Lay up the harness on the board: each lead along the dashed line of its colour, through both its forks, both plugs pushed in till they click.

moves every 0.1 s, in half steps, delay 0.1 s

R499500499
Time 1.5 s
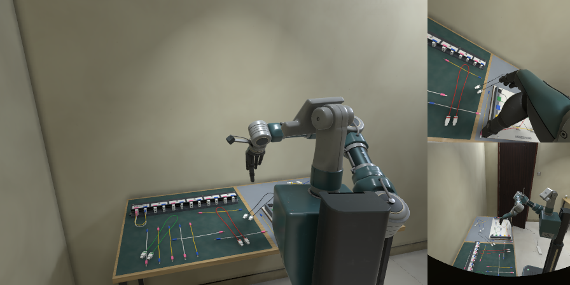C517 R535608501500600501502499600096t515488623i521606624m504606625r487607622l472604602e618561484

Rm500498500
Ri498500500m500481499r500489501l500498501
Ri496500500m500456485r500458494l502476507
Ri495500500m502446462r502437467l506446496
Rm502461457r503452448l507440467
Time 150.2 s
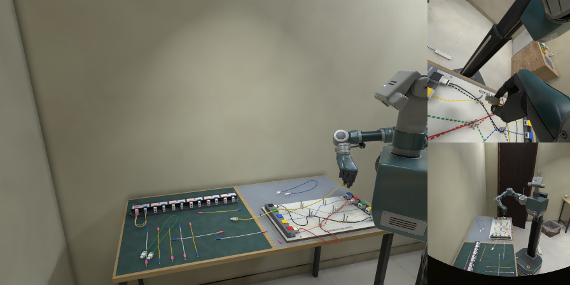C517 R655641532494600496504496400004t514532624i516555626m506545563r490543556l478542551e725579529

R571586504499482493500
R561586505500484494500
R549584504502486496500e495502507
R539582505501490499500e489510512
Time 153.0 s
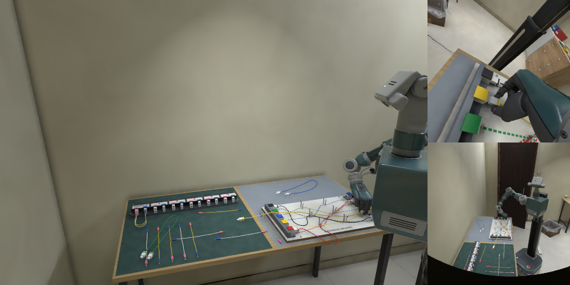C517 R677676534502600499506499400003t513532625i516556626m506545563r490543556l478542551e725577529

R507500499500506497500
hold
hold
R504500499500500500500
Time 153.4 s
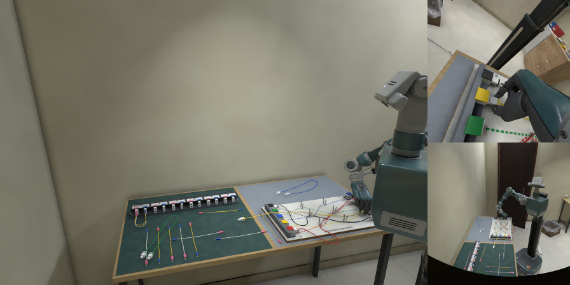C517 R678676534503600499502499400003t512532625i516556626m506545563r490543556l478542551e725576528

hold
hold
R504498499501498499500t508527489i505473487
R506498500503496497500t508529488i505472485
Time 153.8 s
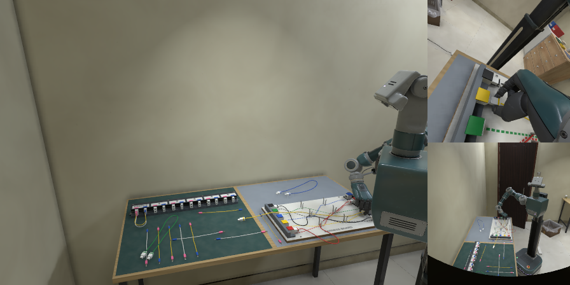C517 R678676534503600499502499400003t511533625i516556626m506545563r490543556l478542551e725576528

R507498499i505471485
R507500499
R508500501
Rt507521492i503478490
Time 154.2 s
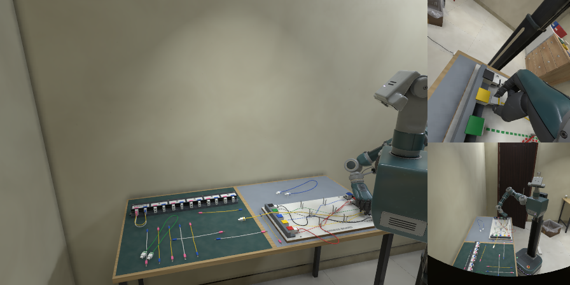C517 R678676534503600500504500400002t511534624i517557626m506545563r490543556l478542551e725576528

R503498500500498500500t503507498i501492497
R496498498501494501500t500499500i500501500
R492498497501492501500t501498500
R487498498500488503500t501498500i500501500
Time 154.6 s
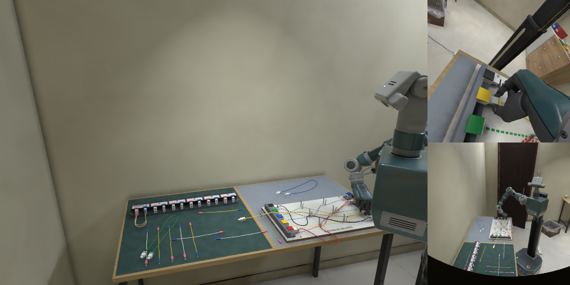C517 R678676534503600500505500400004t510533624i517559626m506545563r490543556l478542551e725576528

R479496497500478506500t500498500i500501500
R472494498500470506500t500497500i500503500
R477496499501478504500i500503499
Rt501500500m500500501r500500501l500500501
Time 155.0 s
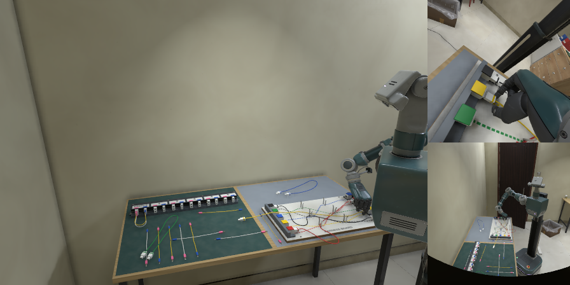C517 R674675534500600500522500402009t511529624i517561626m506545563r490543556l478542551e723578530

Rt502502500i499501500m500500502r500498504l501498503
R500498497500500500500t504504500i499497500m500499511r500497510l501497508
Rt503505500i499495500
Rt502505500i500494500
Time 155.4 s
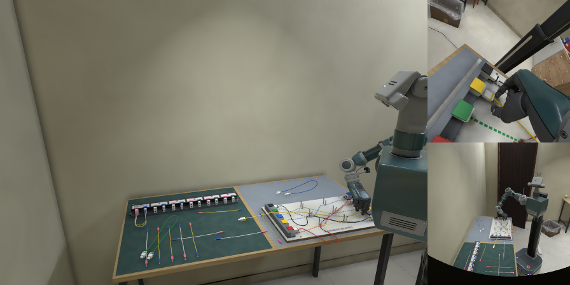C517 R673675534499600500523501403006t514532624i516561626m506543570r490540563l479539557e722578531

Rt500504500i500495500
Rt500504500i501494500
Rt500504500i501494499
Rt500504500i501493499
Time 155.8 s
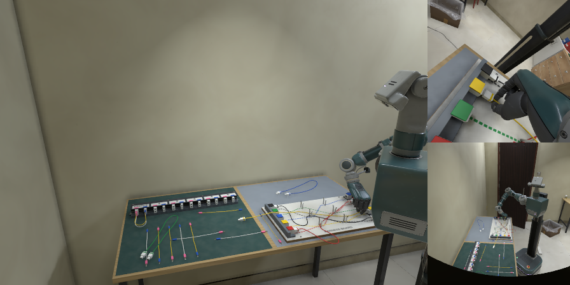C517 R673675534499600500523500403000t515536624i516556626m506544574r490540566l479539559e722578531

Rt500504500i501494498
Rt500505500
Rt500506500i500498500
Rt501507498i501493498
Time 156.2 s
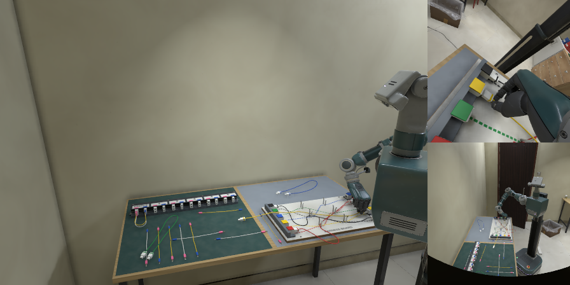C517 R673675534499600500523500403000t515539625i516554626m506544574r490540566l479539559e722578531

Rt502517493i503481493m500500497r500501498l500501498
Rt504527487i506470486r500500497l501500497
Rt504530485i506469484m500500497r500500497l501500497
Rm500500497r500500497l501501498
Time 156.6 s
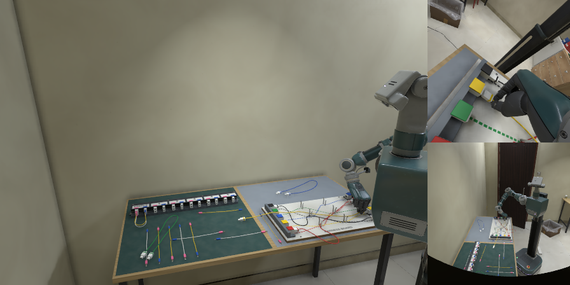C517 R673675534499600500523500403000t515539625i516553626m506544572r490540564l479539557e722578531

Rt504531485m500500497r500500497l501501498
R501500499m500500497r500500497l500500498
R503500500m500500497r500500497l500500498
R506500500m500500497l500500498
